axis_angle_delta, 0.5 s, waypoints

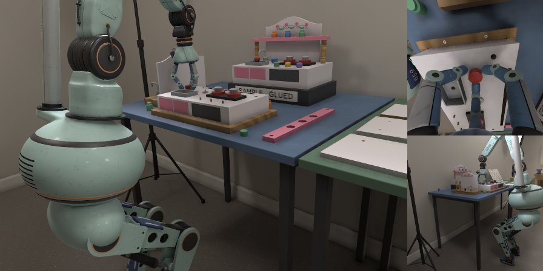R 333 46 853, 0 0 -100, 79 -61 1, 32, tips 0 -25 146, 21 11 146, -20 13 146. Base. Camera -453 -860 1060, 65 69 -32, 71 -70 -7

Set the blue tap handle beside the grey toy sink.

position: 0.5 0.5 2.1; rotation: 0.00 0.00 1.00 4.9; gripper: 3.9; thumb: 0.0 -0.3 0.0; index: 0.3 0.3 0.0; middle: -0.4 0.0 0.0
